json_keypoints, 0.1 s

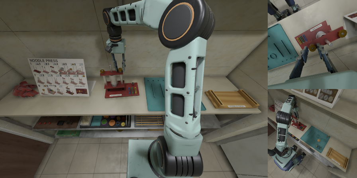R 511 242 243, 0 0 -100, 9 100 0, 38. Base. Camera -2 136 616, 65 1 -76, 2 -100 0
{"arm": {"points": [510.5, 242.5, 363.0, 508.2, 213.5, 243.0, 513.3, 270.9, 242.9]}, "base": [0.0, 0.0, 0.000]}

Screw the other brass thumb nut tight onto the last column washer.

{"arm": {"points": [510.5, 242.5, 363.0, 508.9, 220.6, 243.0, 512.7, 263.8, 242.9]}, "base": [-0.1, -0.1, 0.000]}
